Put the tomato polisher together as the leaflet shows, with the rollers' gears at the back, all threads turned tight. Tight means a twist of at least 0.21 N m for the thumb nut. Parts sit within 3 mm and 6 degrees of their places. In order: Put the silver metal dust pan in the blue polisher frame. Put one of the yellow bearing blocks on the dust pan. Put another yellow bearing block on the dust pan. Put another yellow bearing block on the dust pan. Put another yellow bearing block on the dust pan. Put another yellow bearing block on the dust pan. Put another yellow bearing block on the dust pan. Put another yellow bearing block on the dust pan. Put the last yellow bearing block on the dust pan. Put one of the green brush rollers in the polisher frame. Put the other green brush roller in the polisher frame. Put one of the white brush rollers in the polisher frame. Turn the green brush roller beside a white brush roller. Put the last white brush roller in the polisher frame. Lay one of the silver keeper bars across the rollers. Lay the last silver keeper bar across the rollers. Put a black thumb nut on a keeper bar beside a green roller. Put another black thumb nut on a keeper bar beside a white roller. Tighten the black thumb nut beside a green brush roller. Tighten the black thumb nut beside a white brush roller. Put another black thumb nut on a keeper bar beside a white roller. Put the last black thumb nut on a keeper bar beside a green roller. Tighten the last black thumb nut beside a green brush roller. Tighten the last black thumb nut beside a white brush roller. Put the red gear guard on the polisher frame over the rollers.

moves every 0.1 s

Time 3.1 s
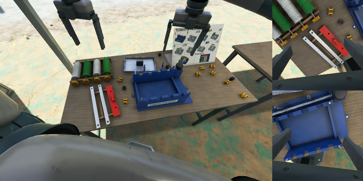C557 R549582366500600500597500475128e612527310 L438574366500600500597500475128e375487311 E515556

R501499498 L501499498
L501498498
R501498499e498503501 Le503503501
Re497505501 Le503507500
Re496508500 Le503511498
Re496510500 Le504514498
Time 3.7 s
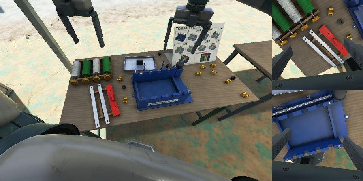C557 R549578366500600500597500475128e612525310 L438570366500600500597500475128e375486310 E515556

Re495511500 Le504515497
Re495512500 Le505516497
Re494512500 Le505516497
Re494512500 Le505516497
R500500498e495510500 Le505514498
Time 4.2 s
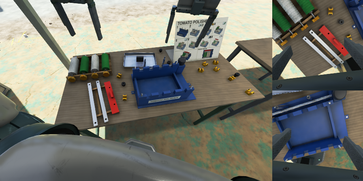C557 R549569366500600500597500475128e610520309 L438561366500600500597500475128e376483308 E515556

Re496508500 L501499499
hold
hold
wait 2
E497499
E481495
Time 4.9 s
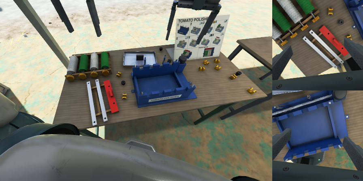C557 R549566366500600500597500475128e609519309 L438558366500600500597500476128e377482306 E515556

E457489
E441485
E446486
hold
hold
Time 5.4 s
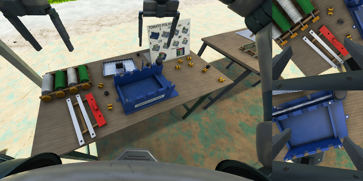C553 R516567374500600500600500499128e588520333 L408559347500600500600500499128e363483275 E501552

hold
hold
hold
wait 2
B501498502
B503491508
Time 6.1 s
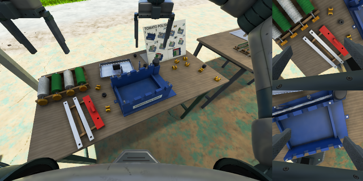C553 R513567374500600500600500501128e586520335 L406559346500600500600500501128e362484273 E500552

B506480517
B509468526
L505498499 B512459534
B516451542
B518445547
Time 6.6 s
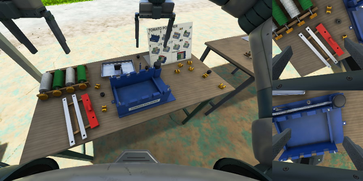C553 R514567374500600500600500501128e587520335 L406559346500600500600500501128e363483274 E500552

B519441551
B520440552
B521440553
R501499499 B520441551
B518445547
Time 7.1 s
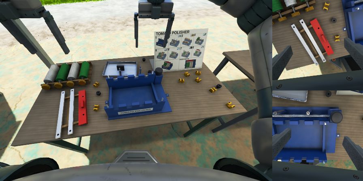C553 R513567374500600500600500501128e586520335 L406559346500600500600500501128e362484273 E500552

B515452542
B512460535
B509468527
B507478518
B503490509
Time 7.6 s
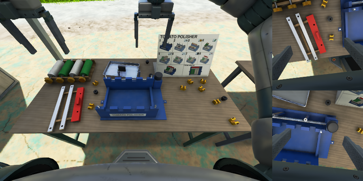C553 R513567374500600500600500501128e585520334 L405559345500600500600500501128e361484272 E500552

hold
hold
hold
hold
hold
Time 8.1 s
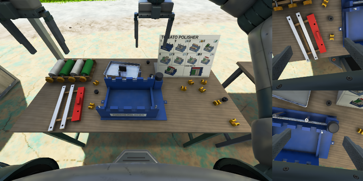C553 R513567374500600500600500501128e586520335 L406559346500600500600500501128e362484273 E500552

hold
hold
hold
hold
hold
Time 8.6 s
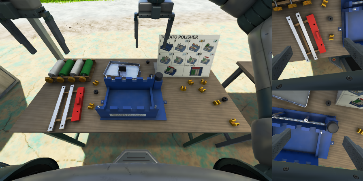C553 R513567374500600500600500501128e586520334 L406559346500600500600500501128e362484273 E500552

L500499499
L499498498
L496498497501500499500
L493497496e495502494
L490497494502500498500e494502491
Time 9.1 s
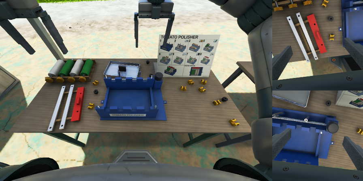C553 R513567374500600500600500501128e586520334 L404559345501600501600499501128e360484271 E500552

L488496493502500498500e493502489
L487496493502500497500e491504487
L485497492502501497500e489506485
L483497491502501496500e488507483
L482498490503501496500e486508480
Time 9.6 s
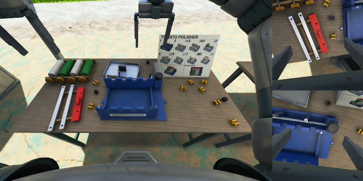C553 R513567374500600500600500501128e586520334 L398558342506600504600494500128e356486264 E500552

L481498488503501495500e485510478
L481499487503502495500e483513477
L481501486504502494500e483515476
L481502486504503494500e482518475
L482504486504503493500e482520475
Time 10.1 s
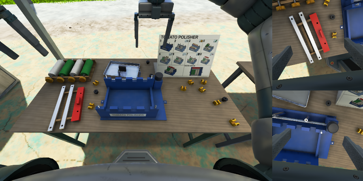C553 R513567374500600500600500501128e586520335 L389559337514599509599486497128e349492253 E500552

L484505486505504492500e481523475
L486508486505505492500e481526475
L488509487506506491500e480530475
L491511487506507491500e481533478
L494513488506507490500e481536480
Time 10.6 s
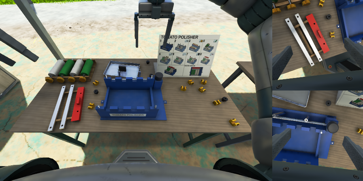C553 R513567374500600500600500501128e586520335 L384562333528595515596474487128e341503242 E500552

L498515489507509489500e483537482
L502516491508510489500e483542484
L507517493508511489500e484545489
L512517495509512489500e486546494
L518516498509513488500e488545498
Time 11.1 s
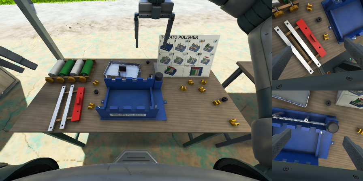C553 R514567374500600500600500501128e586520335 L386570330545587520587462470128e334521235 E500552

L522514500510514488500e490546503
L526510503511514488500e491548506
L528506506511513489500e493546511
L530500508512512489500e494546515
L532496510512511490500
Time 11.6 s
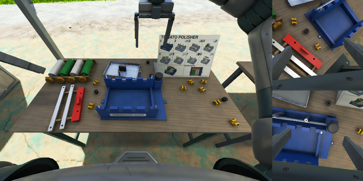C553 R514567374500600500600500501128e586520335 L396573333562575523573455449128e330539237 E500552

L533491512512511490500
L534488514510510491500e500542530
L532486518508507491500e502539535
L531485521505504492500e505535539
L530483522503502492500e507528540
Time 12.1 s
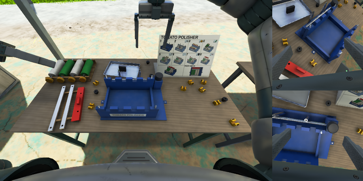C553 R514568374500600500600500501128e586520335 L408569340573564524561453436128e330554247 E500552

L530481523501500493500e509523542
L531479524500499494500e511517545
L532478525499499495500e513513547
L534477524498499496500e515508549
L535478523497500498500e516502549
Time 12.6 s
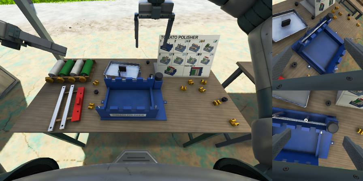C553 R514567374500600500600500501128e586520334 L419562349578559524558449437128e334561265 E500552

L535482521496500500500e518498549
L535488518494501502500e519492548
L534497515492501505500e521490547
L531506513490501508500e521485544
L529512510489501512500e523481544
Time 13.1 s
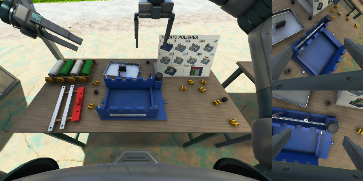C553 R513567374500600500600500501128e586520334 L433559357575565516560445442128e342558284 E500552

L525516509489501514500e524477542
L522516507489501516500e524475539
Re499498501 L519515506490500517500e524473535
L515514505491499518500e525472533
L512512505492498518500e525471530
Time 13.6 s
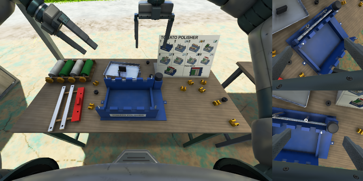C553 R513568374500600500600500501128e586520334 L441566361558581504571451450128e350548299 E500552

L508509506493497518500e524469526
L505507506494497518500e524467523
L502504506495496518500e523468520
L500502505496496518500e523468518
L498500505497495517500e522468515
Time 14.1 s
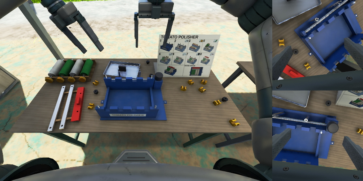C553 R513567374500600500600500501128e586520334 L442568363537593499584466457128e359535307 E500552

L496499504498495517500e521470513
L494497504499495516500e520472511
L493496504499495515500e519474509
L493495504500495514500e518476508
L492494504500495513500e516478506
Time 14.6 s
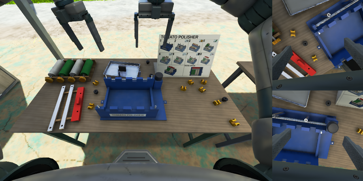C553 R513567374500600500600500501128e586520334 L440567366516599499592484464128e367523311 E500552

L493494503501495511500e514481505
L493494502500496510500e513482504
L494494502501496509500e513484504
L494494502501497508500e511487503
L495495501501497506500e509490503
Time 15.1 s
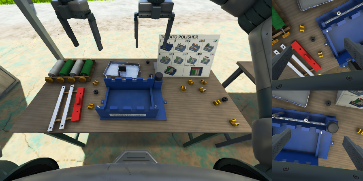C553 R513567374500600500600500501128e586519334 L436565367503600500595497469128e371515312 E500552

R501499499 L497496500500498504500e507493503
L498496500
hold
L500499499500500501500
hold
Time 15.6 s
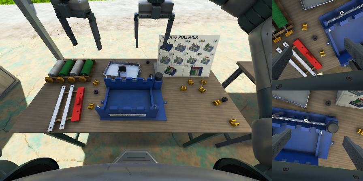C553 R513568374500600500600500501128e586520334 L436565367500600500596500470128e372514312 E500552

hold
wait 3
L501498498
L501498497
hold
L501498498
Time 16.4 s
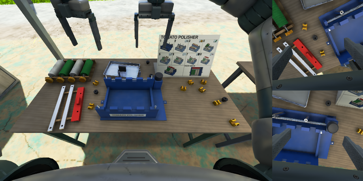C553 R513568374500600500600500501128e586520334 L436565367500600500596500470128e373513312 E500552

hold
hold
hold
R507503499500504500460e505497497 L504504503500503500460
R516508499500509500460e513495494 L507512508500508500460
R533517500500517500460e528501490 L514525517500517500460
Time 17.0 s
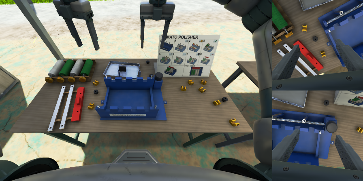C553 R516569374500600500600500495086e588519333 L437567369500600499594500466085e374514313 E500552

R547526501500525500460e539510488 L521537526501526500460
R561535502500532500473e549517484 L527548535501533500470
R568540502500537500500 L530555540501537500500
R572541502500539500500 L531558542501540500500
R572541501500540500500 L531559543501541500500e541536532
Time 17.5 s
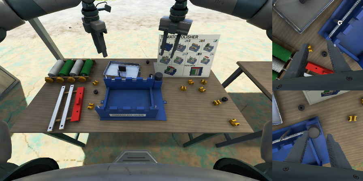C553 R541583376500600500587500450044e607524326 L447587384500600499568499426046e383525324 E500552

R572542500500540500500 L531560543501541500500e545535530
R572542500500540500500 L531561543501541500500
R572542501500540500500 L530561543501541500500
R572542502500540500500 L530560543501541499500
R572541502501540499500 L529557541502539499500
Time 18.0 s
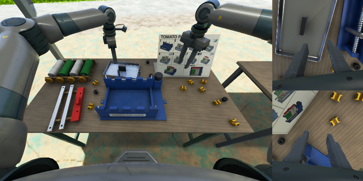C553 R570601377500600500547500412044e626534315 L459611402500600498517498401046e402540336 E500552

R572542501500540499500 L526552537502536499500
R572541501500540499500 L520541530502528500500
R572542501500540499500 L514529521502520500500
R571541502501540499500 L507516512502512500500
R571540502501540499500
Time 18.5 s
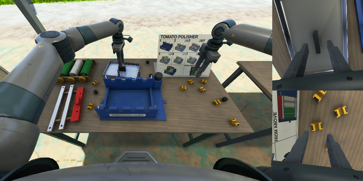C553 R599618378500600499492499400044e638544304 L466626412500600500484500401046e418551340 E500552

R568539501501538499500
R563536501501535500500
R550529501501528500500 L500499499500500500500
R535520500500520499500
R519510499500511499500
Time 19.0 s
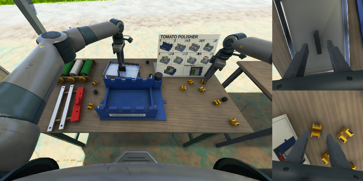C553 R620631379500600499452499412044e643551298 L466626412500600500483500402046e419551341 E500552

R508503499
L498499498
R500499499
hold
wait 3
R498497498 L498499499
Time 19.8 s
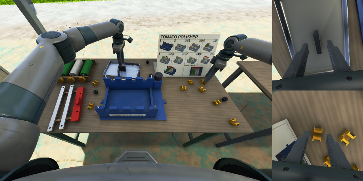C553 R622632379500600500450500414044e643551297 L466626412500600500483500402046e419551340 E500552

hold
R498497498
hold
hold
hold
L498505498
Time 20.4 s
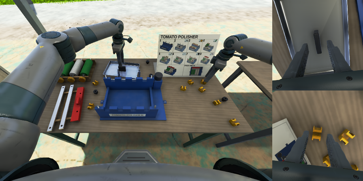C553 R622632379500600500450500414044e643551297 L466626412500600500483500402046e419551340 E500552

L498513498500499500500e505506500
L499522498
L499528499
L500528499500499500500
L499525499
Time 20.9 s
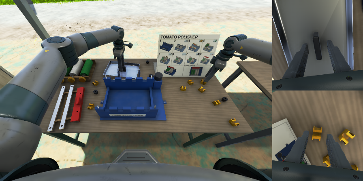C553 R622632379500600500450500414044e643551297 L466636412500600500484500401046e420556340 E500552

L499515499
L498507498501499500500
hold
hold
hold
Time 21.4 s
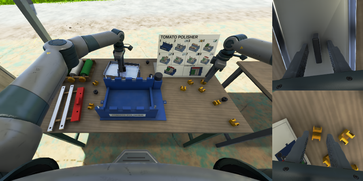C553 R622632379500600500450500414044e643551297 L465639412500600500485500401046e420558340 E500552

L500499499
R499501499 L500499499500500500460
R499506500 L500499499500500500460
R499513500 L499499498500500500469
R498520500
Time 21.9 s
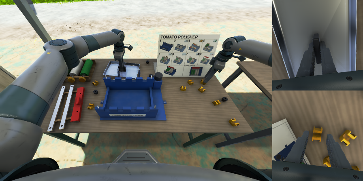C553 R622635379500600500450500414044e643552298 L466639412500600500485500401013e420558340 E500552

R498522500500499500500 L499495498
R498520500 L499486498
R499514500 L499470499
L499450499
L499435498e501465500
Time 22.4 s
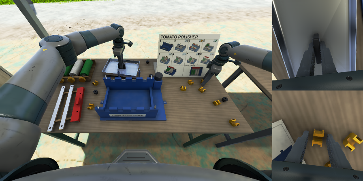C553 R621642380500600499451500413044e642555298 L465630412500600500485500401013e419555340 E500552

Re497498505 L500426498e503461500
L500424495e503460499
R499499499 L501424490e501459497
L503431477500499500500e491462495
L507442461500498499500e478468492
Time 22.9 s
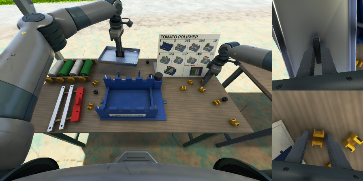C553 R621642380500600500450500413044e642554299 L466601408500600501486500401013e416538339 E500552

L510456446500497499500e470474490
L512471435499496499500e467482489
L513483429499496500500e469487489
L515489426499496500500e473491490
L515492425499496500500e478491491
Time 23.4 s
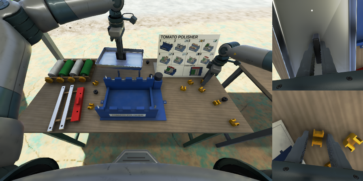C553 R622642380500600500450500413044e642554299 L472591383500600501491501400013e403529334 E500552

L515492425499496500500e483491492
L515492424499496500500e487490493
L515493424499496500500e492489494
R499498499 L515497425499495499500e495492496
L515505426499495499500e499495498
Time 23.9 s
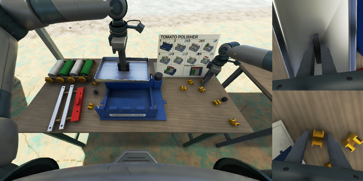C553 R621642380500600500450500413044e642554299 L479589354500600501498501400013e397524331 E500552

L513519435e503503502
L510536448499497500500e506515506
L506545464e506523508
L503543479e504524507
L501530490
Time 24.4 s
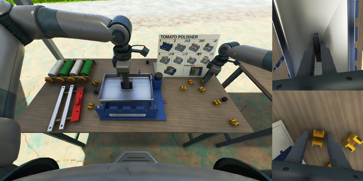C553 R621642380500600500450500413044e642554299 L483603337500600501501501400013e398529333 E500552

L500515495
hold
hold
hold
hold
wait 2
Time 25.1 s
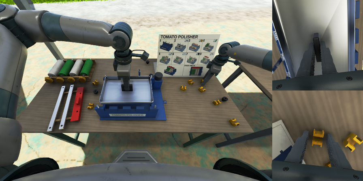C553 R621641380500600500450500413044e642554299 L483606336500600500501500400013e398531333 E500552

L499507499
L499517499
L499530498
L499540498
L499546499
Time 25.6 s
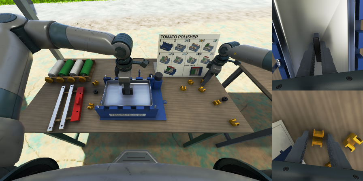C553 R621641380500600500450500413044e642554299 L483617337500600500501500400013e399537334 E500552

L499548499
L499545498
L499539498e503527503
L499529498e503520502
L499520499e503512501
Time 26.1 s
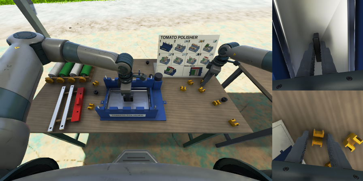C553 R621642380500600500450500413044e642554299 L483635336500600500501500400013e399549336 E500552

L499511499
L499504499
hold
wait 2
L499497499
L499491499
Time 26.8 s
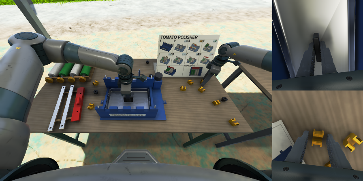C553 R621642380500600500450500413044e642554300 L483635337500600500501500400013e400550336 E500552

L499483499
L499475499
L499471498
L500471498
L499472499
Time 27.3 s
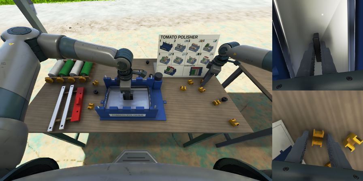C553 R621642380500600500450500413044e642554299 L483627336500600500501500400013e399545335 E500552

L499473499
L499472499
L499472499
L499472499
L499472499e500481497
